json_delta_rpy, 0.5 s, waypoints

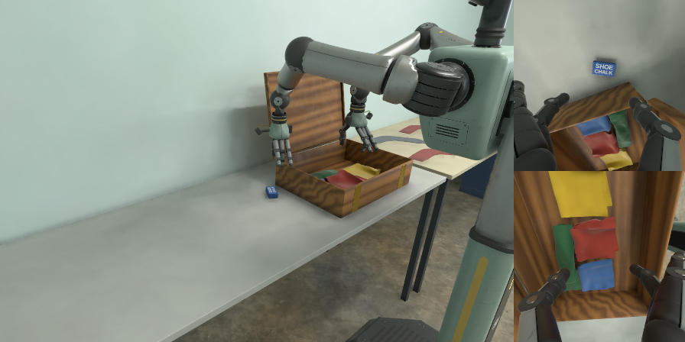R 501 -125 199, 0 0 -100, -100 3 0, 91, tips 0 -55 145, 23 101 130, 0 54 146, -23 103 129. L 636 182 175, -1 0 -100, 89 -46 -1, 91, tips 0 55 145, 23 -102 129, 0 -54 147, -23 -103 129. Base. Camera -290 1080 684, 70 -59 -41, -64 -77 2

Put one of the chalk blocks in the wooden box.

{"right": {"position": {"x": 0.1, "y": 0.0, "z": 0.0}, "grip": 0.73, "thumb": {"thumb_x": 0.0, "thumb_y": -0.6, "thumb_z": -0.1}, "index": {"index_x": 0.0, "index_y": 0.9, "index_z": -0.7}, "middle": {"middle_x": 0.0, "middle_y": 0.4, "middle_z": -0.3}, "ring": {"ring_x": 0.0, "ring_y": 0.3, "ring_z": 0.1}}, "left": {"position": {"x": 19.0, "y": 6.1, "z": -116.3}, "rotation": {"roll": 0.0, "pitch": 0.4, "yaw": -1.7}, "grip": 0.73, "thumb": {"thumb_x": 0.0, "thumb_y": 0.6, "thumb_z": -0.1}, "index": {"index_x": 0.0, "index_y": -0.4, "index_z": -0.1}, "middle": {"middle_x": 0.0, "middle_y": -0.3, "middle_z": -0.1}, "ring": {"ring_x": 0.0, "ring_y": 0.6, "ring_z": 0.3}}, "base": {"forward": 0.1, "left": 0.1, "turn_left": 0.0}}
